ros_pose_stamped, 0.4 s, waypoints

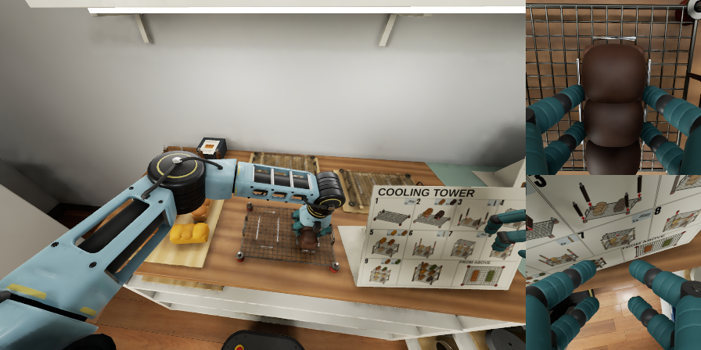R 352 -482 1081, 17 -4 -99, -21 -98 0, 27, tips 19 -22 131, 19 21 131, -19 21 131, -19 -21 131. L 438 -109 912, 14 0 -99, 0 -100 0, 45, tips 19 31 131, 19 -31 131, -19 -30 131, -19 31 131. Base. Head 6 44. Camera 135 6 1430, 71 8 -69, 10 -99 0
right_pose: {position: {x: 0.3517, y: -0.4819, z: 1.0812}, orientation: {x: 0.991, y: -0.105, z: 0.086, w: 0.010}}
right_gripper: {position: 0.0266}
right_thumb: {thumb_x: 0.0186, thumb_y: -0.0218, thumb_z: 0.1313}
right_index: {index_x: 0.0186, index_y: 0.0210, index_z: 0.1313}
right_middle: {middle_x: -0.0186, middle_y: 0.0210, middle_z: 0.1313}
right_ring: {ring_x: -0.0186, ring_y: -0.0211, ring_z: 0.1313}
left_pose: {position: {x: 0.4382, y: -0.1092, z: 0.9123}, orientation: {x: -0.997, y: 0.002, z: -0.071, w: 0.001}}
left_gripper: {position: 0.0451}
left_thumb: {thumb_x: 0.0186, thumb_y: 0.0307, thumb_z: 0.1307}
left_index: {index_x: 0.0186, index_y: -0.0306, index_z: 0.1311}
left_middle: {middle_x: -0.0186, middle_y: -0.0305, middle_z: 0.1311}
left_ring: {ring_x: -0.0186, ring_y: 0.0305, ring_z: 0.1310}
base: {forward: 0.0000, left: 0.0000, turn_left: 0.000}
head: {pan: 0.105, tilt: 0.766}

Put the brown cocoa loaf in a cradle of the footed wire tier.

right_pose: {position: {x: 0.3515, y: -0.4818, z: 1.0813}, orientation: {x: 0.991, y: -0.105, z: 0.086, w: 0.010}}
right_gripper: {position: 0.0264}
right_thumb: {thumb_x: 0.0186, thumb_y: -0.0218, thumb_z: 0.1317}
right_index: {index_x: 0.0186, index_y: 0.0214, index_z: 0.1313}
right_middle: {middle_x: -0.0186, middle_y: 0.0214, middle_z: 0.1313}
right_ring: {ring_x: -0.0186, ring_y: -0.0214, ring_z: 0.1313}
left_pose: {position: {x: 0.4371, y: -0.1094, z: 0.9067}, orientation: {x: -0.997, y: 0.002, z: -0.072, w: 0.000}}
left_gripper: {position: 0.0422}
left_thumb: {thumb_x: 0.0186, thumb_y: 0.0291, thumb_z: 0.1304}
left_index: {index_x: 0.0186, index_y: -0.0291, index_z: 0.1306}
left_middle: {middle_x: -0.0186, middle_y: -0.0290, middle_z: 0.1306}
left_ring: {ring_x: -0.0186, ring_y: 0.0290, ring_z: 0.1305}
base: {forward: -0.0002, left: 0.0000, turn_left: 0.000}
head: {pan: 0.104, tilt: 0.766}
